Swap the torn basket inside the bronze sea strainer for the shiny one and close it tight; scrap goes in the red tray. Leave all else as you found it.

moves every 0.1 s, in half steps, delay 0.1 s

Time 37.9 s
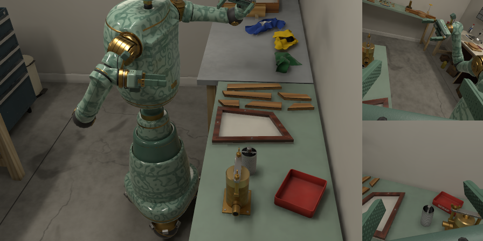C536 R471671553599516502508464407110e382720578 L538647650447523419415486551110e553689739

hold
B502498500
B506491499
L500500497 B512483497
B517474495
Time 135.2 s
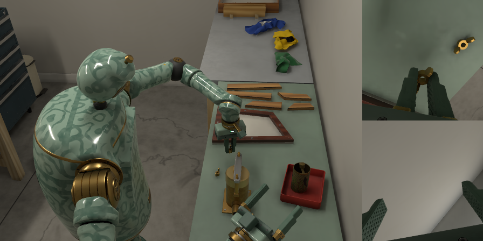C536 R546682422574459554449519584106e443707356 L527751550500600500402500481015e479685602

L506412434
L507414432e539468457
L507414429500498500500
L507416429
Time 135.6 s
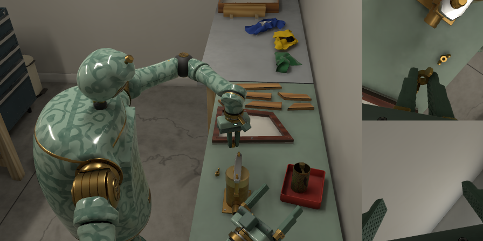C536 R546682422574459554449519584106e443707356 L529733535500600500402500481015e487677594

L506418431
L505428435
L506440444500498500500
L504470460
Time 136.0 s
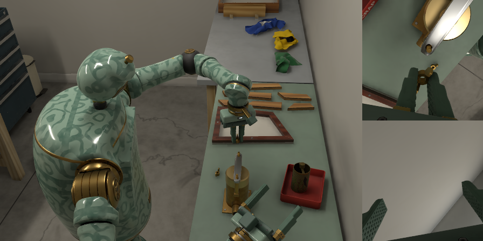C536 R546682422574459554449519584106e443707356 L530715521500600500402500480015e494668583

L501500476
L500520490
L500524497
hold
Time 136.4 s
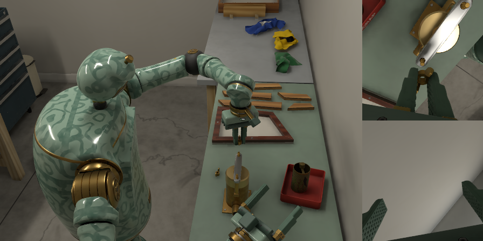C536 R546682421574459554449519584106e443707356 L531713514500600500402500479015e497666577

L499504502
hold
hold
L499512502
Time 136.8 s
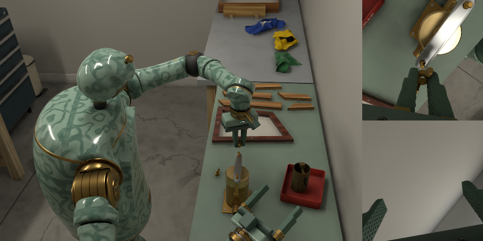C536 R546682422574459554449519584106e443707356 L531715514500600500402500479015e497668577

L499524502
L499528502
L500526500
L500516500
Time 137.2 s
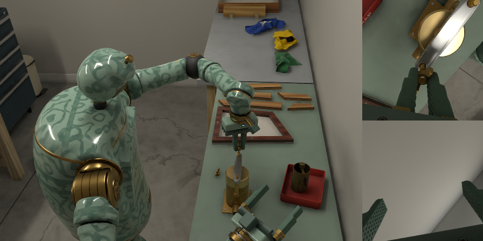C536 R546682422574459554449519584106e443707356 L531720515500600500402500479015e497670578

hold
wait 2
L497500500
L497502500
L498510499
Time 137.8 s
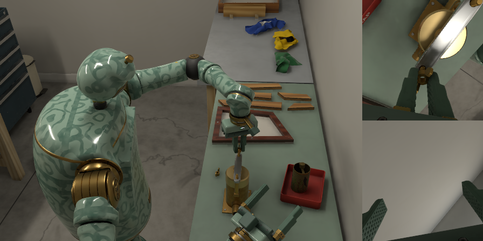C536 R546682422574459554449519584106e443707356 L531722515500600500402500479015e497671578

L498514499
L500510500
hold
hold
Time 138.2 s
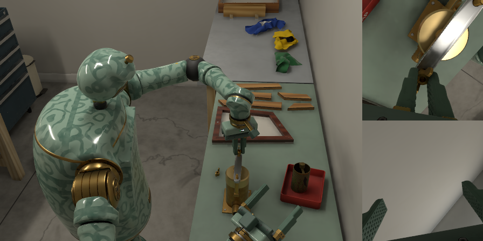C536 R546682422574459554449519584106e443707356 L531724515500600500402500479015e497673578

hold
L497504500
L497510500
hold
L498502499
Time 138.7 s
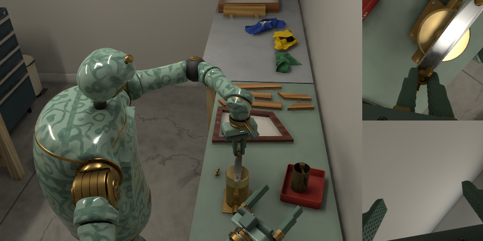C536 R546682422574459554449519584106e443707356 L531726515500600500402500479015e497674578

L498500499
hold
L498500499500500500529
hold
hold
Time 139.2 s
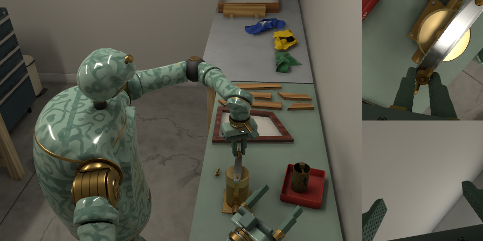C536 R546682422574459554449519584106e443707356 L531726515500600500402500479035e497674578

hold
L498498499
L493490492
L488482480
L478486463
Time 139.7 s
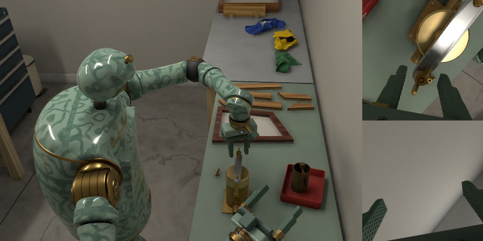C536 R546682422574459554449519584106e443707356 L531725514500600500402500479044e497673577

L469496455
L455500480
L448500518
L462500552e478510551
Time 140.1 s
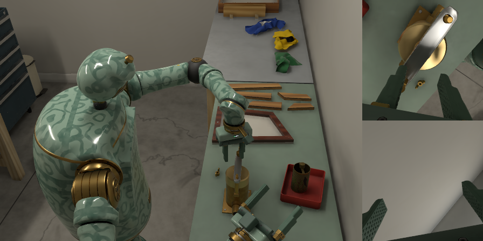C536 R546683421574459554449519584106e443707356 L524723507500600500402500479044e498673574

L487500569
L520500559
L547500531
L553500488
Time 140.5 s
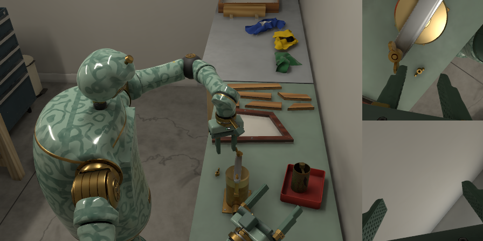C536 R546682422574459554449519584106e443707356 L520724517500600500402500479044e494674585

L546500454
L516500437
L484498436
L456498466
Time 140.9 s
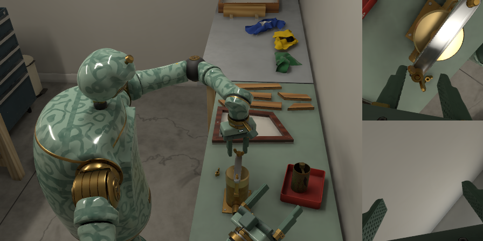C536 R546682422574459554449519584106e443707356 L529724512500600500402500479044e498673576

L442498503
L452500542
L475500564
L510500561
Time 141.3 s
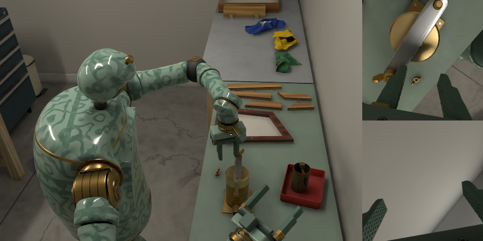C536 R546682421574459554449519584106e443707356 L520724511501600500402501479044e497674579

L540500544e490502520
L553500503
L551500467
L527500440
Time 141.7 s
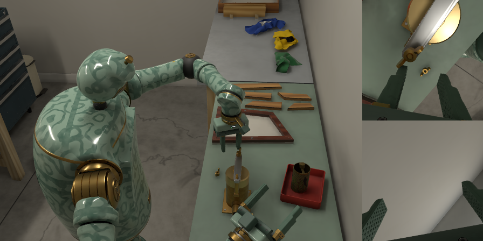C536 R546682422574459554449519584106e443707356 L526724519500600500402500479043e494674583

L497500432
L463500453
L444500487
L447498529
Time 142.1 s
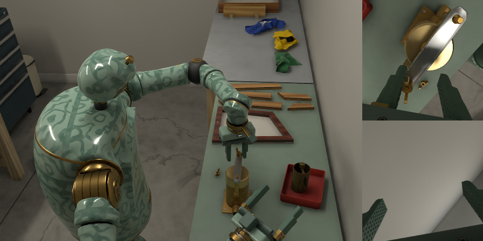C536 R546683421574459554449519584106e443708356 L526724507500600500402500479044e499674574

L465500559
L500500566
L528500555
L551500519
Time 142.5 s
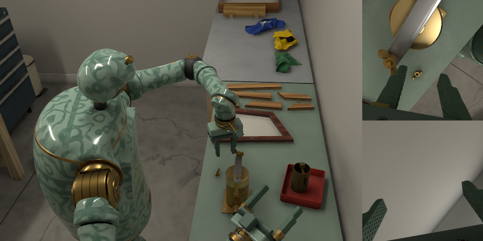C536 R546682421574459554449519584106e443707356 L520724516501600500402500479044e494674584

L556500480
L536500447
L507500432e525508441
L475498445
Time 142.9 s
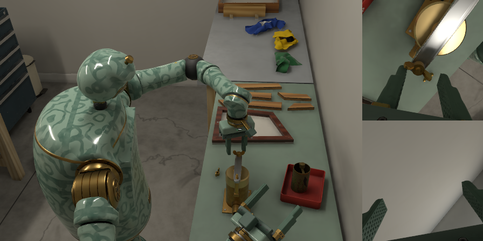C536 R546682422574459554449519584106e443708356 L529724514499600500402499479044e497673578

L450500473
L445500515
L455500548
L485500565
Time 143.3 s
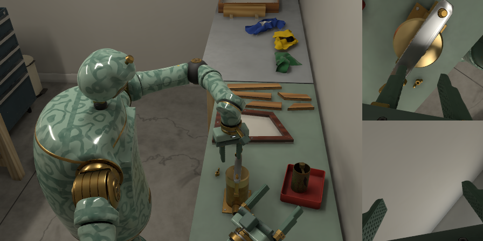C536 R546682421574459554449519584106e443707356 L522724509501600500402501479044e498675576

L516500561
L542500528
L551500494
L535500484
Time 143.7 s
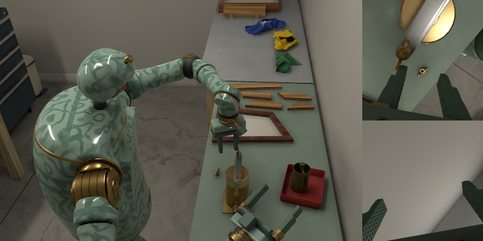C536 R546682422574459554449519584106e443707356 L523725519500600500402500479043e494674584

hold
hold
hold
hold
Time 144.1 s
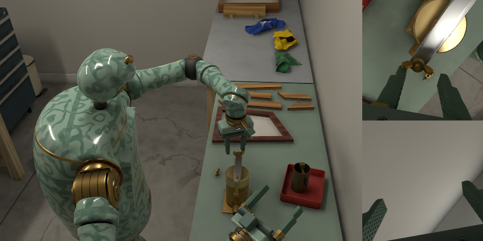C536 R546682422574459554449519584106e443707356 L528725517500600500402500479044e495673581

hold
L507498478
L510498455
L495500448
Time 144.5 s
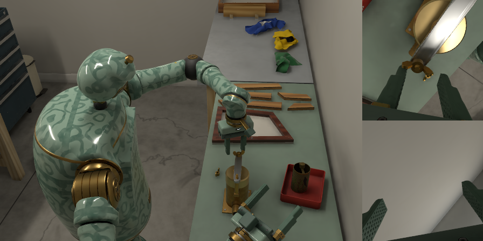C536 R546682422574459554449519584106e443707356 L528725517500600500402500479044e496673580

L475500458
L466498479
L470498497
L470498502
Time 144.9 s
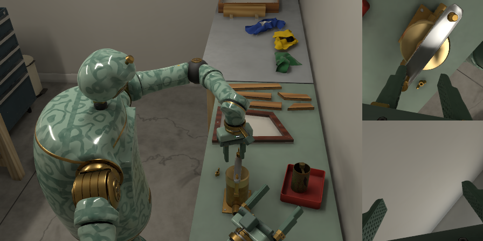C536 R546682421574459554449519584106e443707356 L526725508501600500402501479046e498674574

L465498503
L466498501
L469498501501498506506
hold
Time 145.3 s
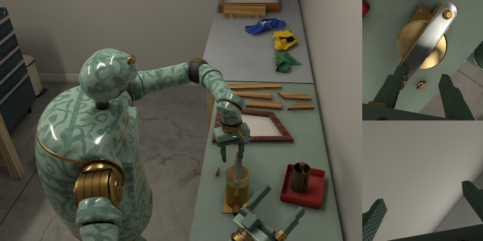C536 R548683421574459554449519584106e443707356 L525725508503600499402503480048e498674576

hold
hold
hold
L484494501501498508500e502506494
L496488499501500508500
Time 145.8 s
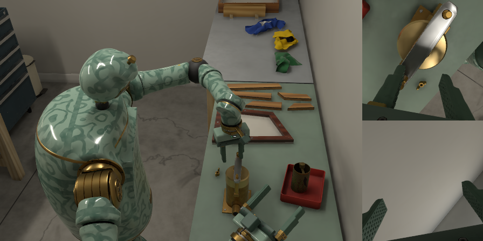C536 R547683421574459554449519584106e443707356 L525725508503600500402503480048e498674576

L495472504501504506500
L489462517502510501500
L480472545502514501500
L472494569502520501500
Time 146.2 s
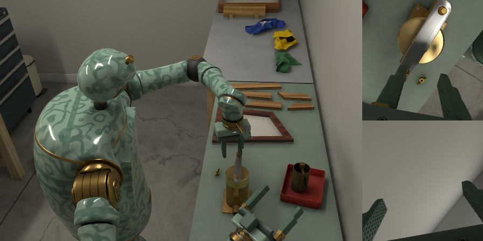C536 R547683421574459554449519584106e443707356 L524721508500600500401500484044e498672576

L469524585500524500500
L468544589500528500500
L468564584500530503500
L473578570502530501500
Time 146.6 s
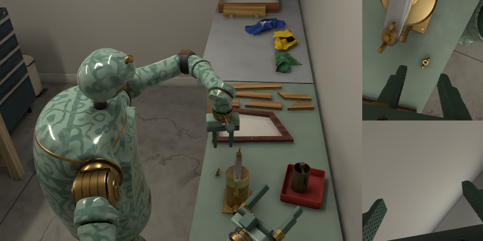C536 R546682422574459554449519584106e443707356 L517726528500600500400500505044e489673591

L481592551502530501500
L488602531500530500500
L493604515500528500500
L495600506500526500500
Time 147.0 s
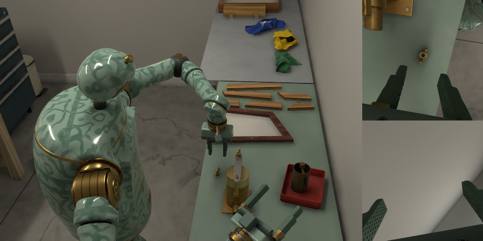C536 R546682422574459554449519584106e443707356 L514747537500600500404500527044e481681600

L499580502500522500500
L500554500500516500500
L500526500
hold
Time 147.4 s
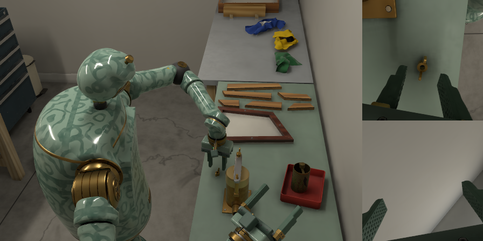C536 R546682422574459554449519584106e443707356 L513762538499600500408499540044e481689599

L500500500
hold
L500502500
L500518500500502500500
L500536500
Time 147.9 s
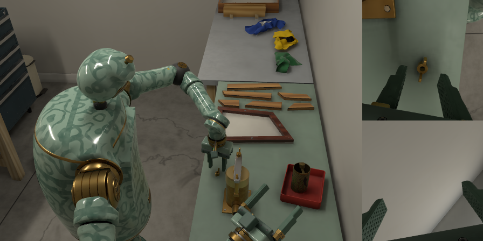C536 R546682422574459554449519584106e443707356 L513763538500600500409500540044e481689599

L499538502
L499528502
L500514500
L500504500
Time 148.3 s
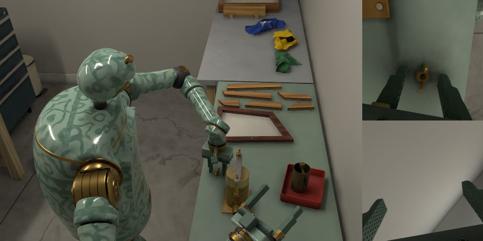C536 R546682422574459554449519584106e443707356 L514770538499600500409499541044e481693598

hold
hold
L500498500500500500460
L500498500500500500460
